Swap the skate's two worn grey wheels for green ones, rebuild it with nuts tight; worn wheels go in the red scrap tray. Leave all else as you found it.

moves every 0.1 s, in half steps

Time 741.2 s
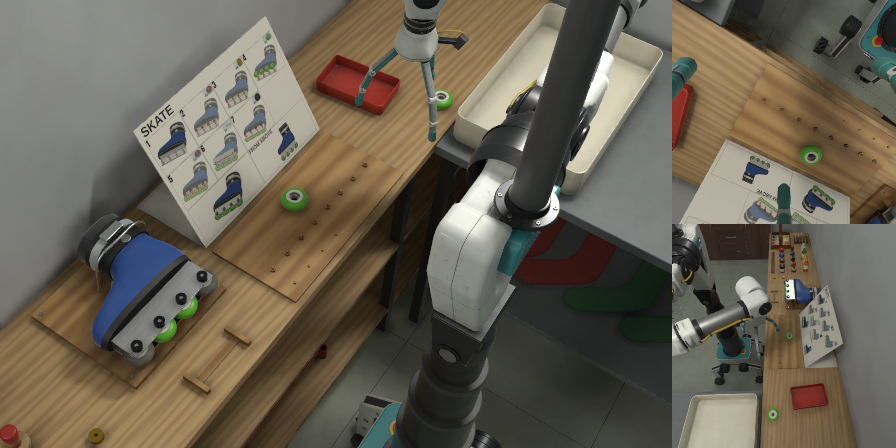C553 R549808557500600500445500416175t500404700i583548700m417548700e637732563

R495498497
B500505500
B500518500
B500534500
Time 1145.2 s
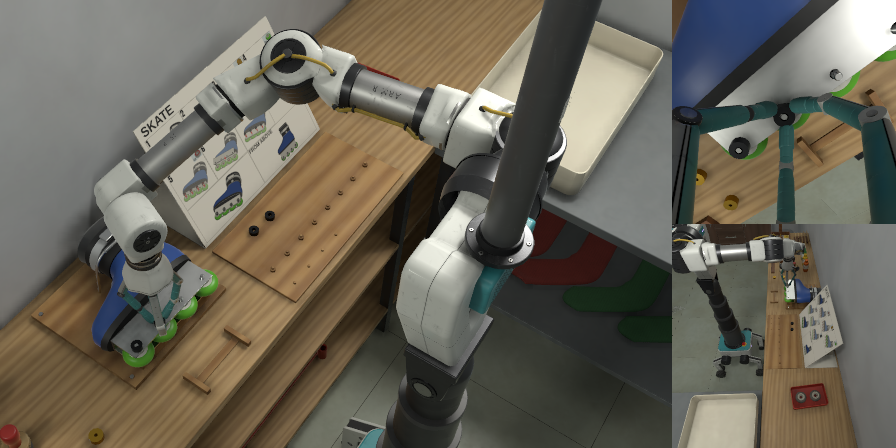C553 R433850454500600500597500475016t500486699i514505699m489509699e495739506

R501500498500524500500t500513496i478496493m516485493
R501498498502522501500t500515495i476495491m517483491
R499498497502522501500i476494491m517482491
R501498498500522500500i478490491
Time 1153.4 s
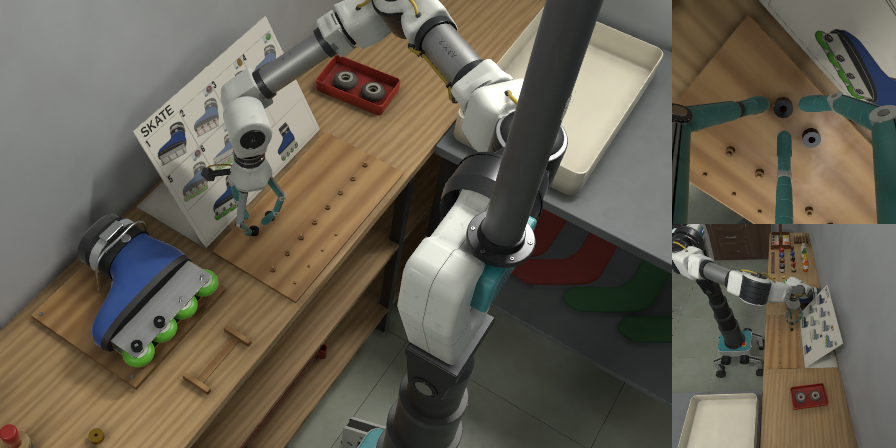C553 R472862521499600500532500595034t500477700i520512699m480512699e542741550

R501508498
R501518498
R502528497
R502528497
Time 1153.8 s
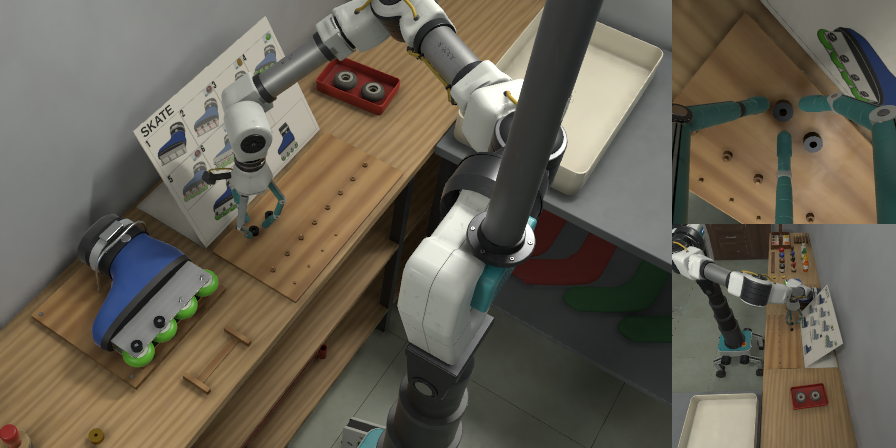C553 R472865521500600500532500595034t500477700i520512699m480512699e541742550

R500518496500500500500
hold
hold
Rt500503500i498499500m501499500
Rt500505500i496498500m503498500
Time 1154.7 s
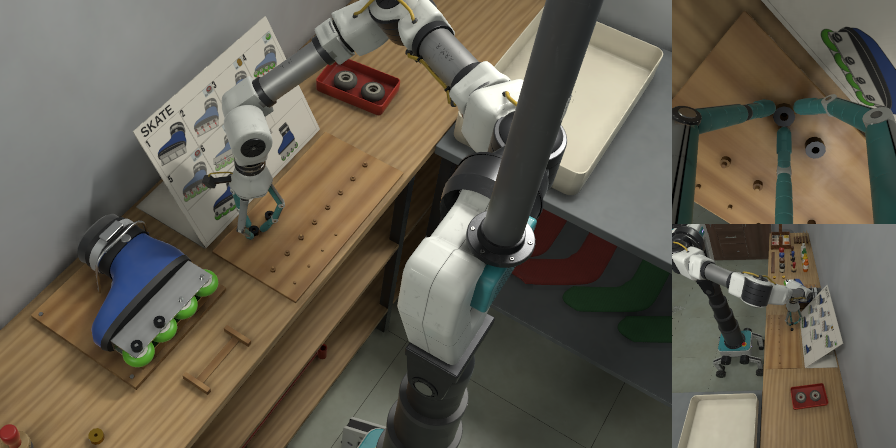C553 R472867521500600500532500595021t500485700i515509699m484509699e540744549

R501498498t500505500i496497500m503498500
Rt500501500i499499500m501500500
Rt500505498i494496497m506497498
Rt500509496i489493495m511493496
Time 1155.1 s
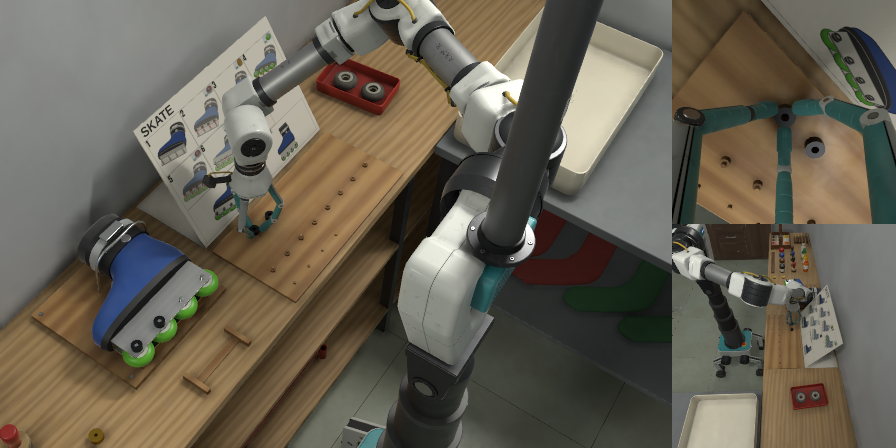C553 R472867521500600500532500595018t500487699i513508699m485509699e540744549

Rt500511496i486491494m514492495
Rm513492495
Rm513494496
hold
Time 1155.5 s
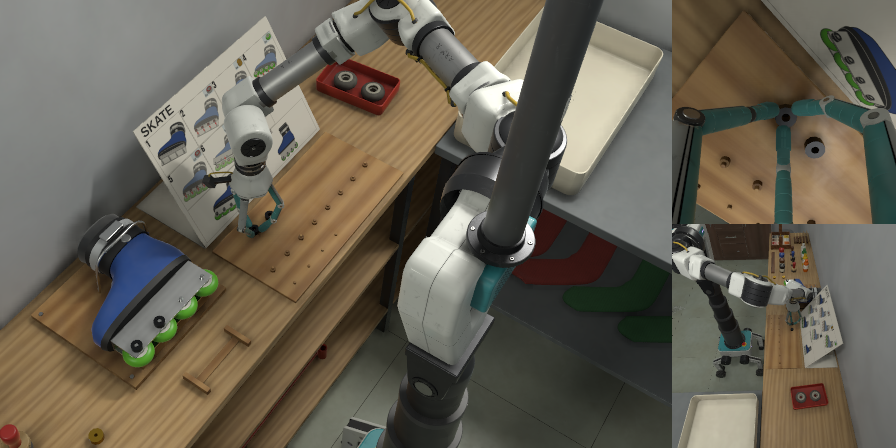C553 R472867521500600500532500595016t500488699i513508699m486507699e541744549

hold
R502482497500498500500
R502466497500494500500
R499444497500482500500
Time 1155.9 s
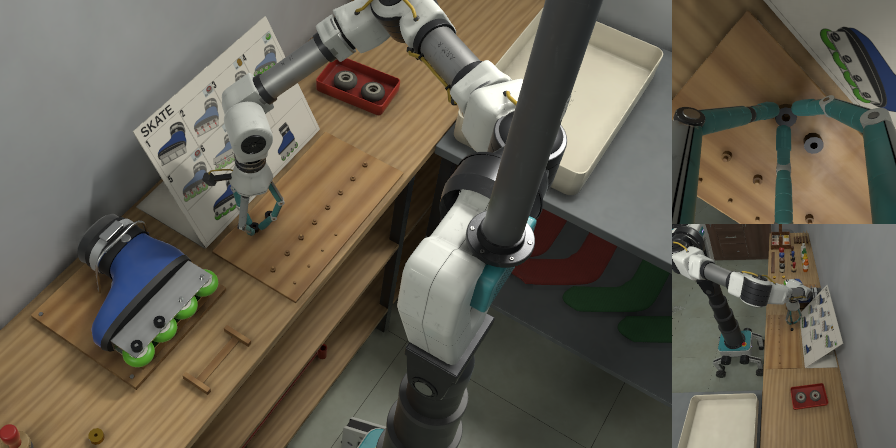C553 R473864521500600500530500595016t500488699i513508699m486507699e541743550

R499430497500464500500
R495406492501438498500
R492394481501416498500
R475402452501398498500t500509497i486492495m513495495
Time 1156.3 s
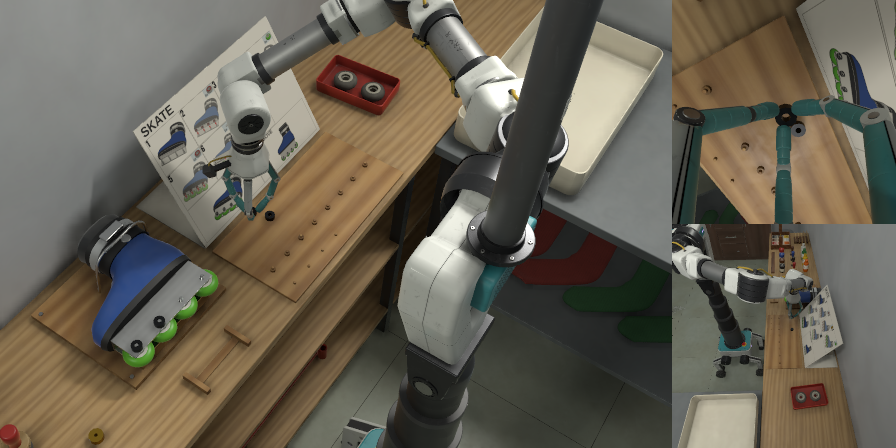C553 R471848520500600500492500600016t500488699i513508699m486508699e544736551

R457428420500390500500e453464477
R441460392501390498500
R431482379501394498500
R426492371500396500500
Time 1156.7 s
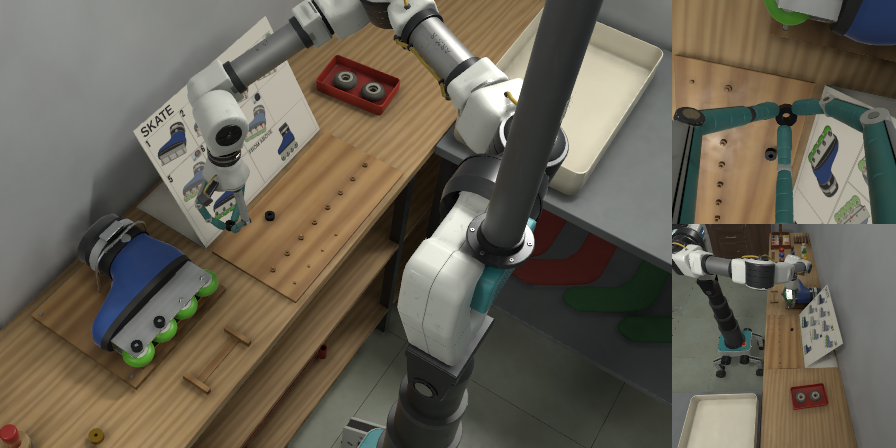C553 R461842502500600501433500574016t500488699i514508699m487508699e532731545

R427498370500396500500
R427498370499396502500
R430500372500398500500e405516422
R433498378499404502500
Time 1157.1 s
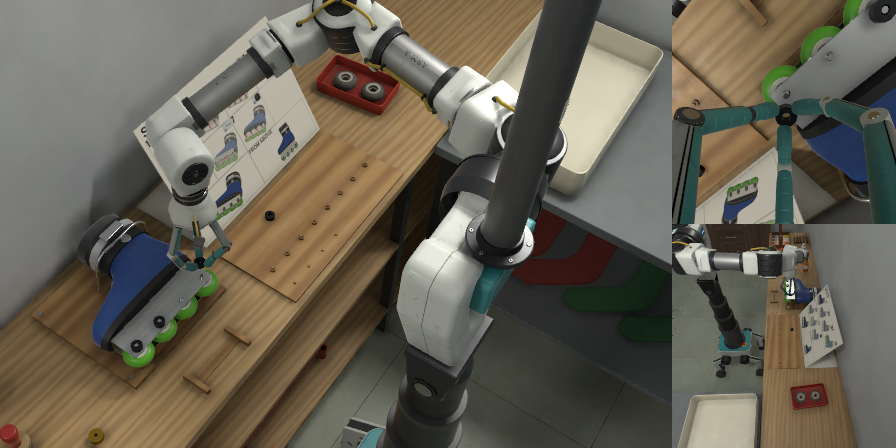C553 R449842480500600500402500521016t500488699i514508699m487508699e515735532

R442502391499412502500
R459512421499430502500
R476522455500448500500
R491520483500470500500
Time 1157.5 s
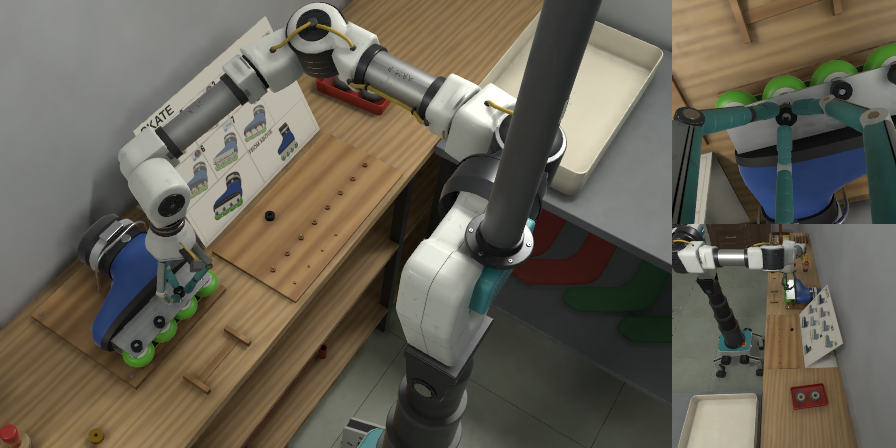C553 R442844467501600500402500481016t500488699i514508699m487508699e505738521

R499510495i485493494
hold
hold
hold
R502500497502492501500
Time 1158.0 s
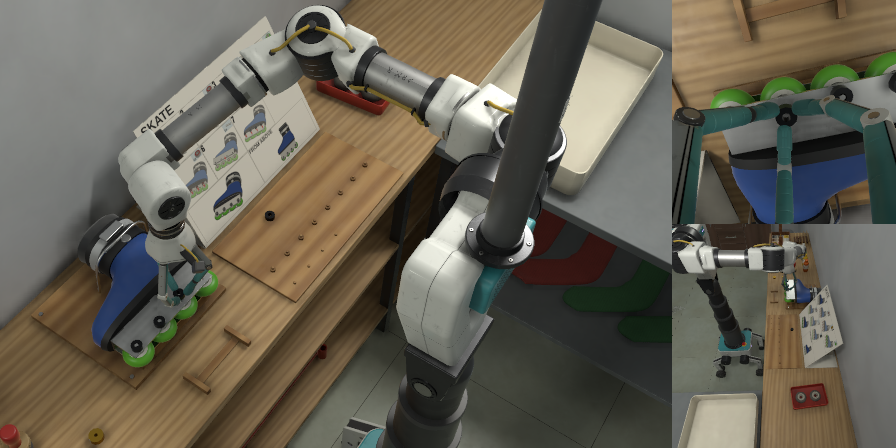C553 R442845467500600500403500477016t500488699i513508699m487508699e504739521

R504502498502482501500
R505504496502476501500
R504508498500478500500
R502510497500486500500
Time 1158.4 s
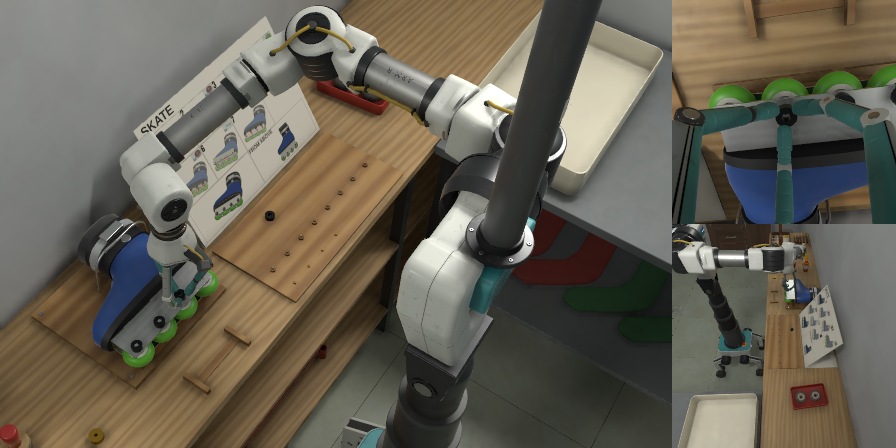C553 R442846467500600500406500466016t500488699i513508699m487508699e505740521

R502512497
hold
hold
Rt501508497i485492494m513495495
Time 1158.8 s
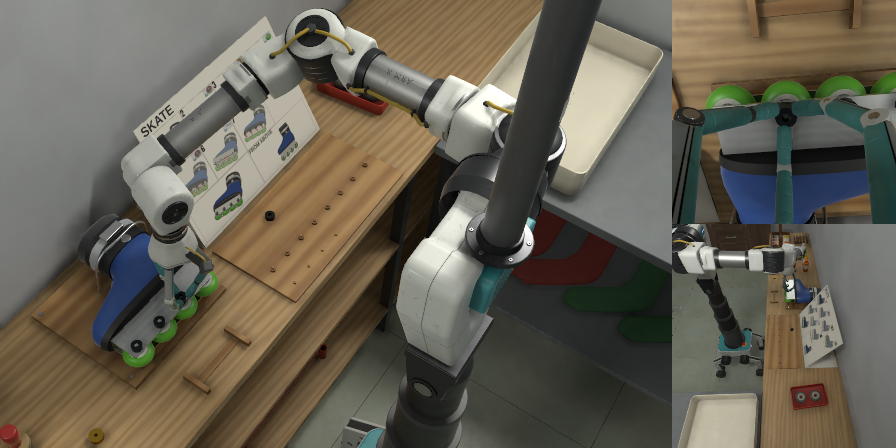C553 R442848467500600500407500464016t500488699i513508699m486508699e504741521

R500498496
hold
R499498497500508500500
R500498496500550500500
R500498496500596500500
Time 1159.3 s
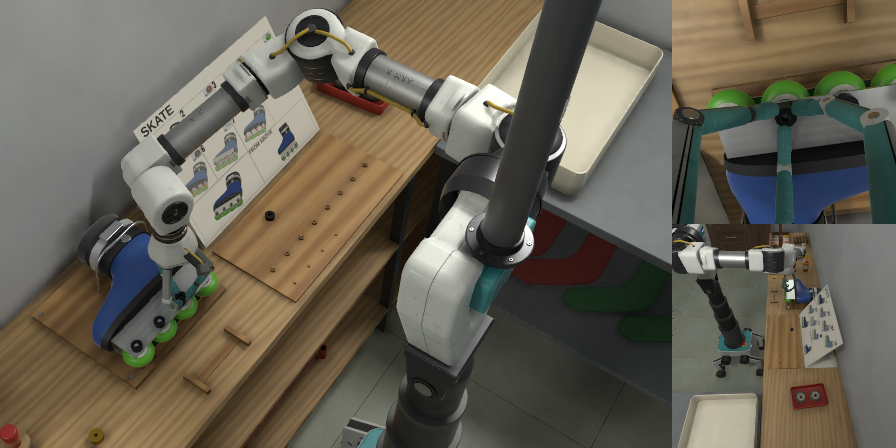C553 R442848467500600500402500479016t500488699i513508699m487508698e504741521

R500498493500632500500e498492496
R499498495500644500500
R499498495500648500500
R499498495500648500500
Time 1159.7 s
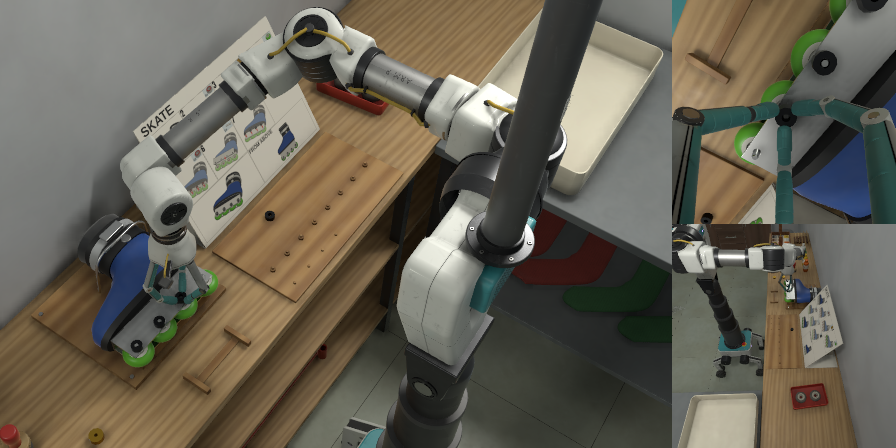C553 R442848466500600500420500559016t500488699i513508699m487508699e504740520

R498498496499648502500
R498498496501648503500e496490495
R498498496502648501500
R497498498500648500500
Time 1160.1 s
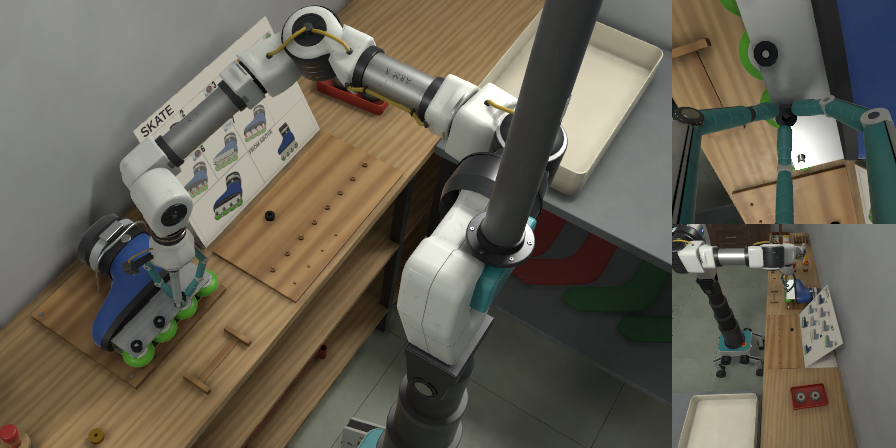C553 R442848466500600501495499600016t500488698i513508699m487509698e503738519

R497498498500648500500t501508498e498492496
R498498499499648502500
R498498499500648500500
R500498500500650500500e496484495
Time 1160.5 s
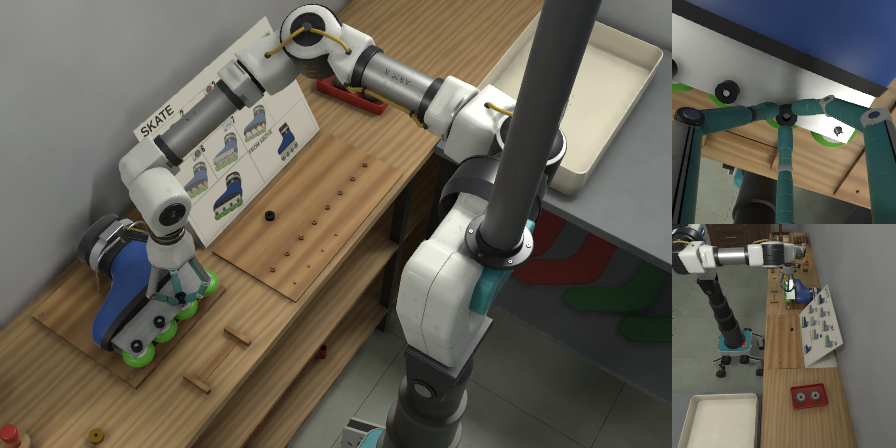C553 R441848466500600500575500567016t500488699i513508699m487509698e503736518

R500498500500648500500
R502498501500648500500
R502498501500648500500t501508498i484494494m512494496
R502498501500648500500
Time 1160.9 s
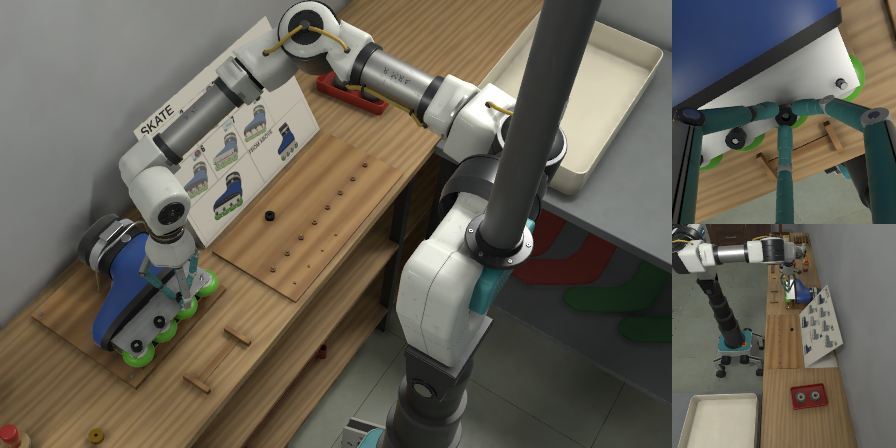C553 R441848467500600500599500484016t500488699i513508699m487509698e502734517

R503498499500648500500
R503498499500648500500e495480490
R504498498500648500500
R504498498500648500500
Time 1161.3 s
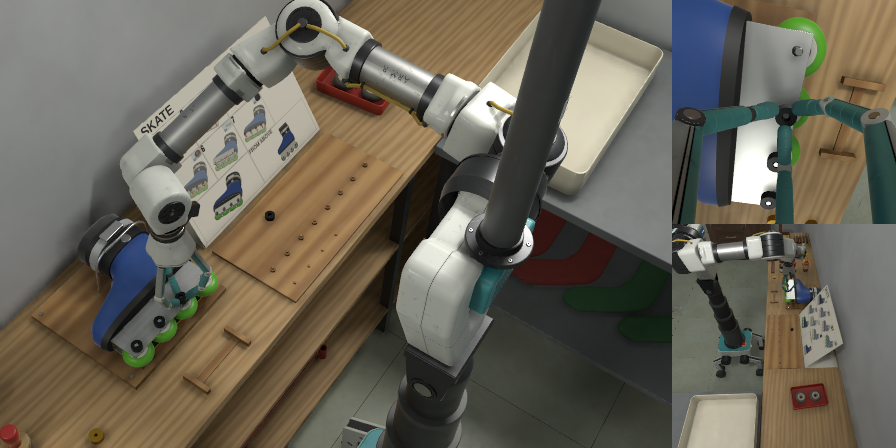C553 R441848467500600500550500413016t500488699i513508699m487508698e501730516

R504498498500648500500e499490497
R505498496500650500500t501506498i488495496m509496497e502502504
R505498496500650500500t500502499i496498499m503498499
R503498495500632500500t500499500i501500500m499500500
